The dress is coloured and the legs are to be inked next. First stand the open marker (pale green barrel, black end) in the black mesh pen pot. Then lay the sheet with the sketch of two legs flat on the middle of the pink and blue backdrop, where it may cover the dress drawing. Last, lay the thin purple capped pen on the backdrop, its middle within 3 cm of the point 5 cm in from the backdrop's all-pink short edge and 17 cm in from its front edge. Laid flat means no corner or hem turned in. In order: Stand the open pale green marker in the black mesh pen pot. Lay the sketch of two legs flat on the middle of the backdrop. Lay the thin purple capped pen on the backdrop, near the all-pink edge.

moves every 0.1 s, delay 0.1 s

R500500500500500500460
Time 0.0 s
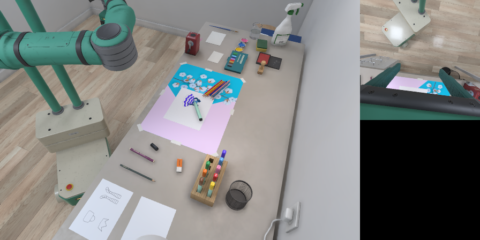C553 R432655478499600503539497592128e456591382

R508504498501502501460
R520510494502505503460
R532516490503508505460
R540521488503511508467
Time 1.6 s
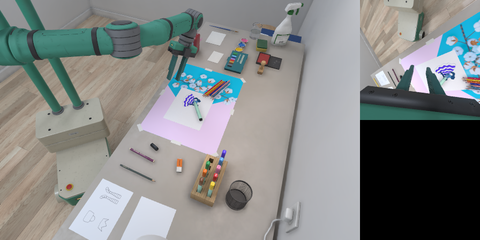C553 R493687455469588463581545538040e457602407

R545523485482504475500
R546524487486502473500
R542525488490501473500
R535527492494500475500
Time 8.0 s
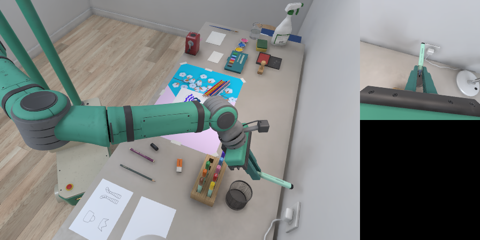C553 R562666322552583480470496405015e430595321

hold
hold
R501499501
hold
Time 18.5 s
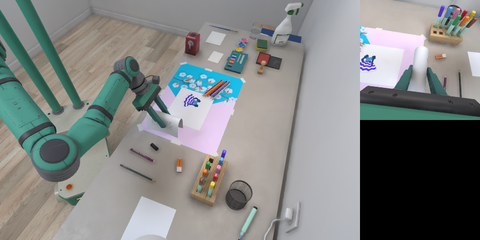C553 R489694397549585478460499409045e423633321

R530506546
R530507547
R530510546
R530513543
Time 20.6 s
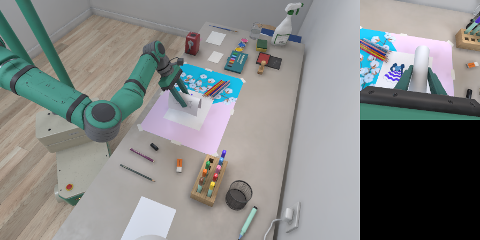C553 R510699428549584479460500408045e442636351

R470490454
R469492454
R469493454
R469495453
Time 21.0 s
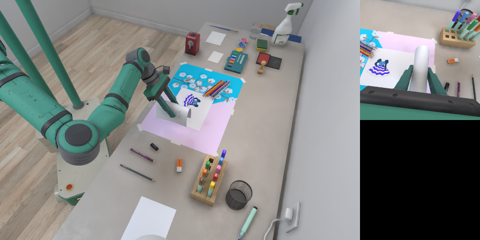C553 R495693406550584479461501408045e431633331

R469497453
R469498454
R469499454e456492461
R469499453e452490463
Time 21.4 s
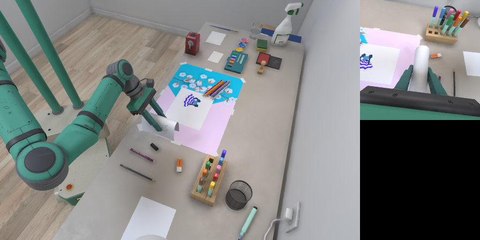C553 R482691386550584479460501408045e414632313

R469500453e448490465
R469501454e445490468
R470501454e441489471
R470502454e438488475
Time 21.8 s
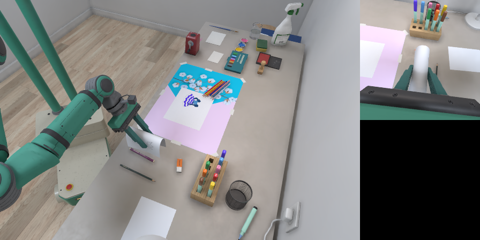C553 R470691369549584479460500408045e391628297

R469503454e435486479
R469504454e433485483
R469505455e432484488
R470506455e433483493
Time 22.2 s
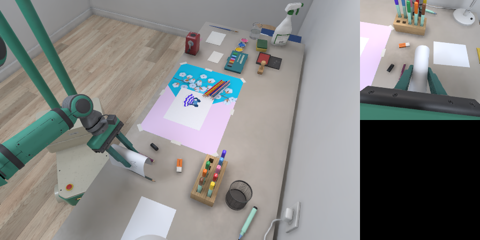C553 R456693349549584479460500408045e362622288

R470507454e434482498
R470509454e436482502
R470512455e440484506
R471516457e446486509
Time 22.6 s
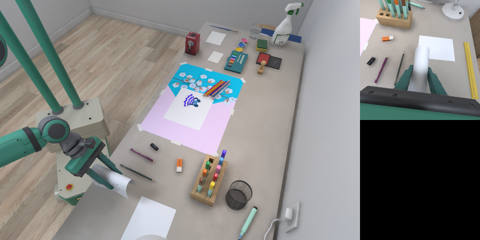C553 R442697326549584479460500408045e333615286

R473522460e455492511
R478526468e467501510
R487527481e482511507
R495523493e495515504
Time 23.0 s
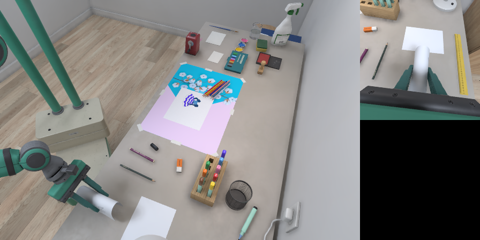C553 R431706311549584479460500408045e313611291

R500513499e500510501
Re501504500
R500499501
R500499501
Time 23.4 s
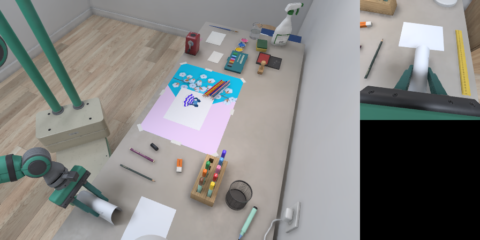C553 R430711310549584479460500408045e312616292

R501500501
hold
R501500501500500500540
R500501500500500500540
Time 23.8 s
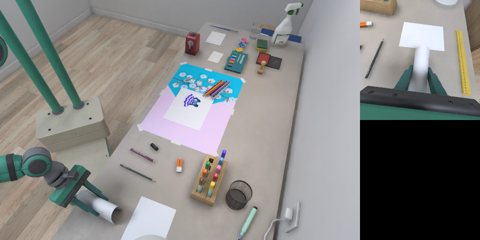C553 R430711310549585479460500408046e312616292

R500501500500500500540
R500501501500500500527
R502496499500501500500
R507486496e507488496
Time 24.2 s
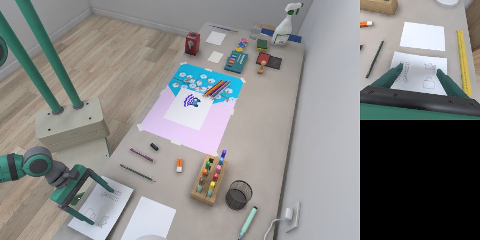C553 R431712311549585479460500408112e312616292

R519480492500499499500e517481492
R535481487499497498500e529482489
R547486483499495498500e537487489
R553492481499494497500e540492491
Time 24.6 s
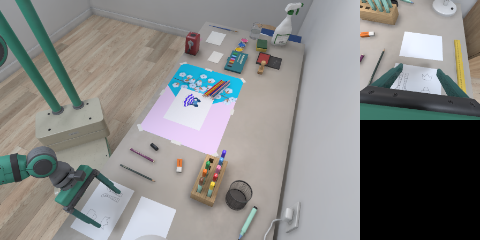C553 R442704307551583479462500407112e319610289

R554497481499494496500e540497493
R554500482498493496500e539500495
R554501484498493496500e539502496
R555503485499493495500e540503498
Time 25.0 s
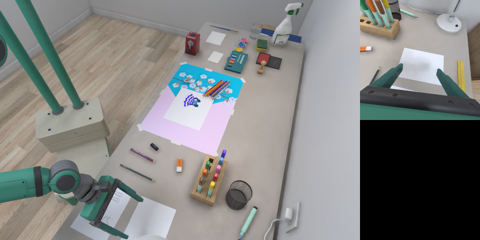C553 R465703298557581483472500404112e337608285

R555505485499493495500e541503500
R555506487499493495500e543504502
R555506490499493496500e545504504
R555507492499493496500e547504506
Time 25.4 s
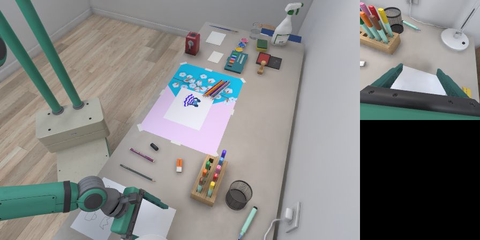C553 R489705292563577489482501402112e356608285

R556507494499493495500e549502509
R555508496499493495500e552500512
R551508498499494496500
R541506499499495497500
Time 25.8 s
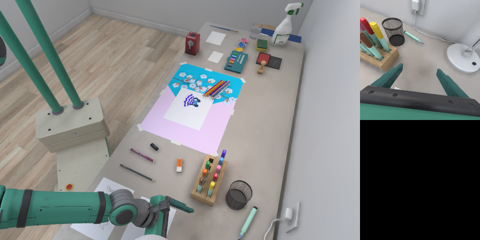C553 R513708290569573495493501400112e378607289

R532505499499496498500
R529505499500497498500
R531504499500497497500
R534502498499497497500
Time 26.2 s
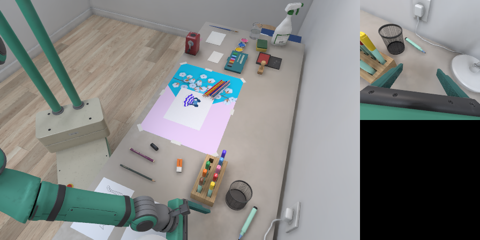C553 R528710290571570499499500400112e397604296

R534505499500497498500
R534505501500497498500
R533504501500497498500
R527503501499497498500
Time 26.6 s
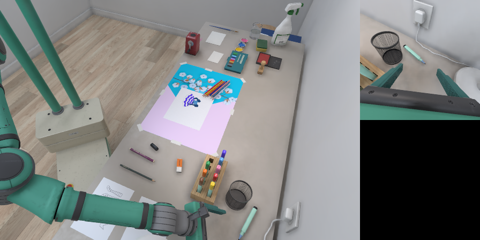C553 R543712291573568503504501400112e403621301

R514502500
hold
hold
hold
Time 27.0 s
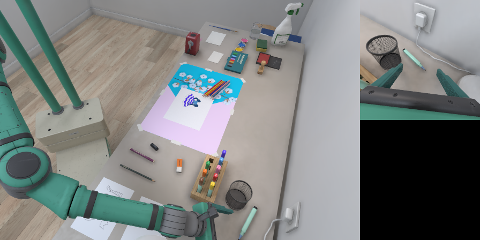C553 R549712291574567504506500400112e408628306

R500500499500500500460
R500500500500500500460
R500500500500500500460
R499500500500500500484
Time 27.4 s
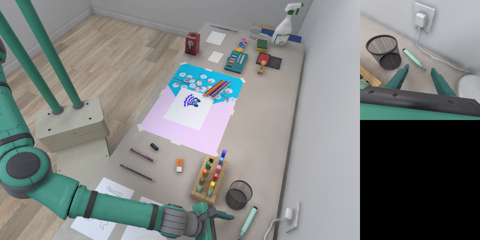C553 R549712291574567504506500400064e408629306

hold
R500500500
R505500501
R513502503
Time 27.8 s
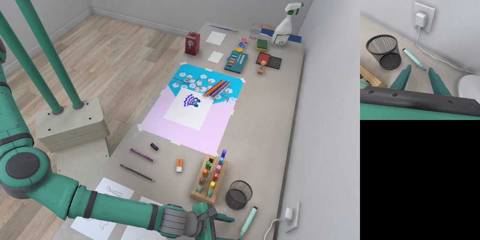C553 R549712291574567504506500400057e408628306

R519503506
R522504508
R522505507
R522507506
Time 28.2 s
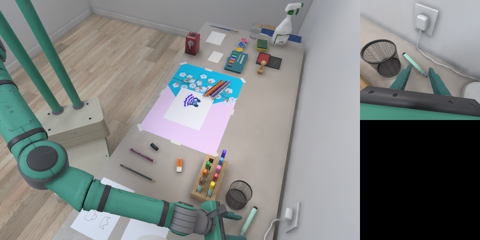C553 R556713293574567505506500400057e415632313

R516511504
R508516502
R502515500
R501508500
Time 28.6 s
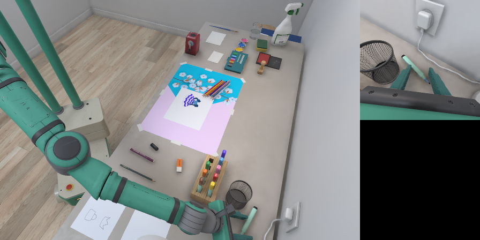C553 R562719294574567505506500400057e425638325

hold
R501500501
hold
hold
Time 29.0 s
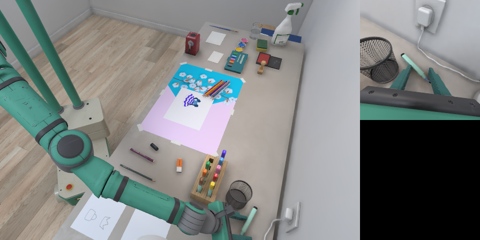C553 R562720295574567504506500400057e426639327

R500499500500500500497
hold
R500499502500500500497
R500500501
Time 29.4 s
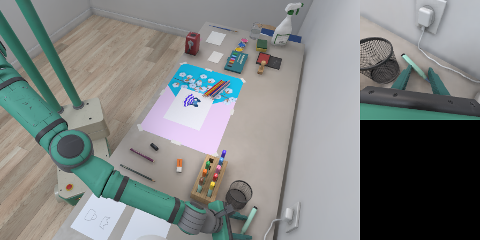C553 R562720295574567504506500400054e426639327

R499500497500501500497
R499500496
R499499496500500500497
hold
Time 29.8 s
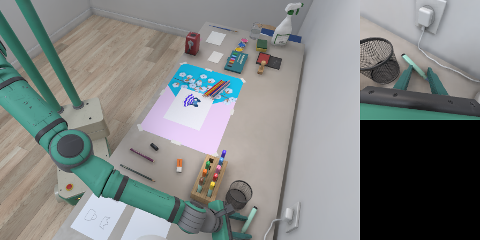C553 R562720295574567504505500400046e426639327

R500500500500500500497
hold
R500500501500500500497
R500500502
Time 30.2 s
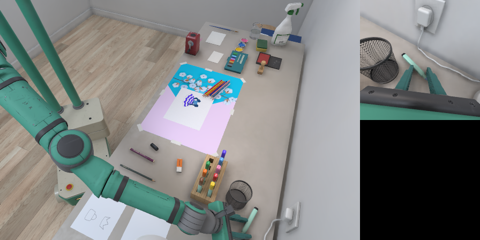C553 R562720294574567504505500400040e426639327

R500500501500500500497
R500500500
R500500499500500500497
hold
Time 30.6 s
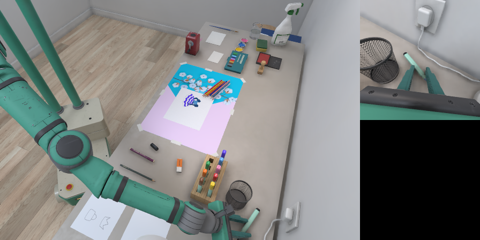C553 R562720295574567504506500400034e425639327

R500500500500500500497
hold
R500500500500500500497
hold
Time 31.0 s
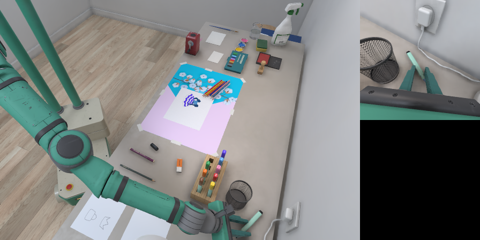C553 R562720295574567504506500400028e426639327

R500500500500500500497
hold
R500500500500500500497
hold
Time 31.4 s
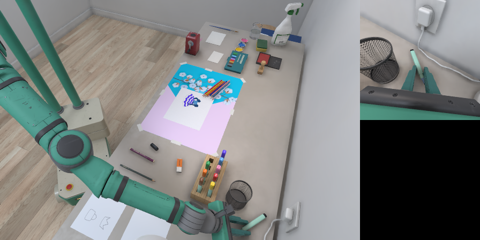C553 R562720295574567504506500400022e426639327

R500500500500500500497
hold
R500499500500500500497
hold
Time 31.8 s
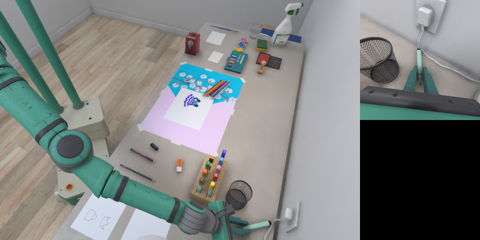C553 R562720295574567504506500400017e426639327

R500499499500500500497
hold
hold
hold
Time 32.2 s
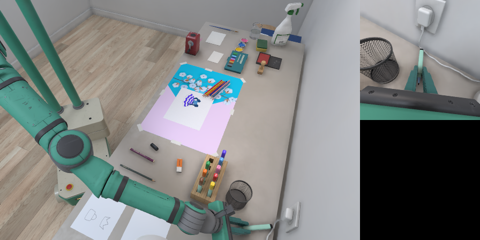C553 R562720295574567504506500400016e426639327

R500500501500500500509
hold
R500500500
hold
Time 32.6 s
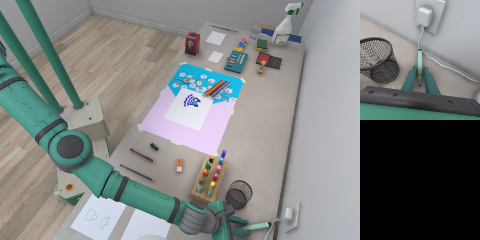C553 R562720295574567504506500400025e426639327

R501500500
R503500501500500499500
R505500501500500498500
R506500501
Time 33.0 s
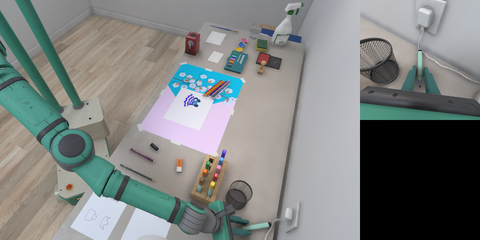C553 R563720295575566504506500400025e426639328

R505500501500500499500
hold
hold
hold
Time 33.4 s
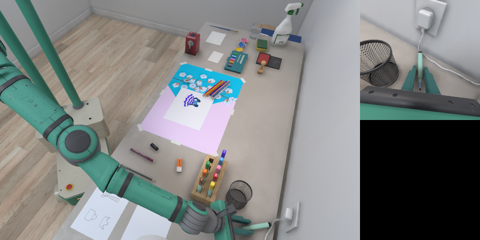C553 R565720295576565504506500400025e429640332

R500500500500500500475
hold
hold
hold
R499497500
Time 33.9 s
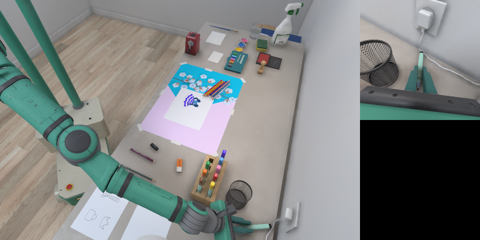C553 R565720295576565504506500400015e429640332

R493492503
R487487507
R484479506500502500500
R484470505501503500500
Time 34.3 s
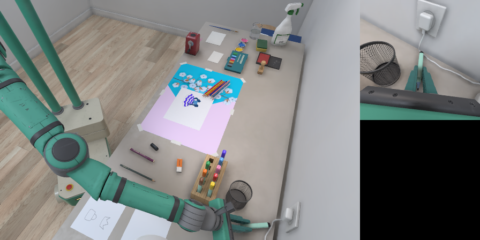C553 R563718296576565504505499400015e422637322

R493471499501503500500
R505477493
R508486495
R505494499500501500500
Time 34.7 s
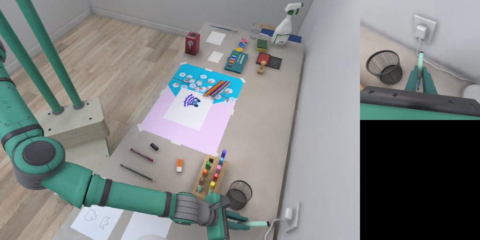C553 R559706295576565501501500400015e416625312

R501498498
R499499496
R498499495499499500500
R495495497495496501500
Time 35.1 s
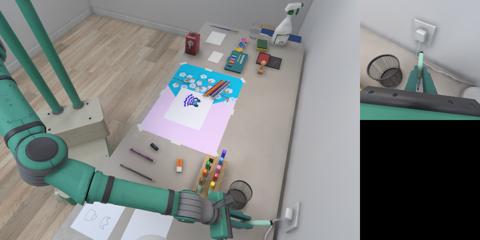C553 R561705296576565500500500400015e417624313

R491489498489491502500
R488484498483487503500
R486482499480484504500
R486480501480482504500
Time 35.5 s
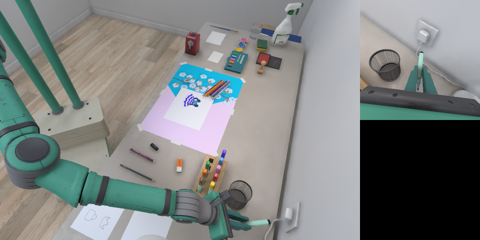C553 R557701294574567499512484402015e415618309

R487481502480482504500
R489481502480482504500
R490482502480481505500
R490482502480481505500
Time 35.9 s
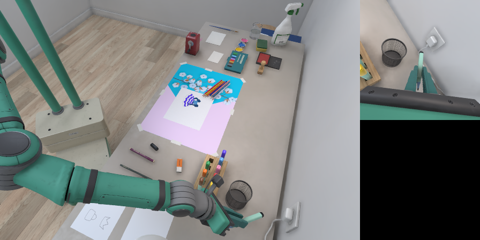C553 R552692294571570497538458418015e411606305

R492482505481481505500
R494482505481481505500
R495483505481481505500
R496483506482480505500
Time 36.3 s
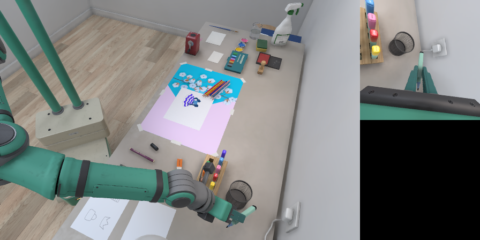C553 R548685296567574495562441448015e410597303

R497483507482480505500
R498484509482480505500
R500483510482480505500
R502485511483480506500
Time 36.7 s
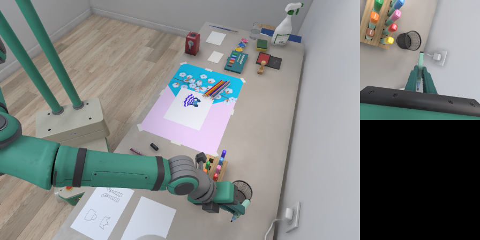C553 R547677299563577493576437487015e410590304

R503485511483479506500
R504487512484479506500
R506487513484479506500
R509489515484478506500
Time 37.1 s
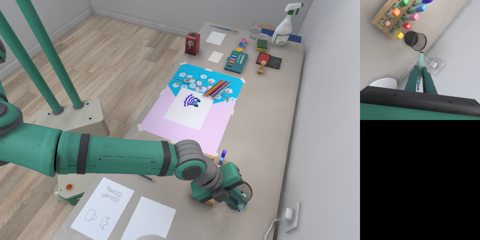C553 R548671303558581492580446527015e413586307

R510490515484478506500
R511493516485478506500
R512494516485478505500
R512498516485478505500
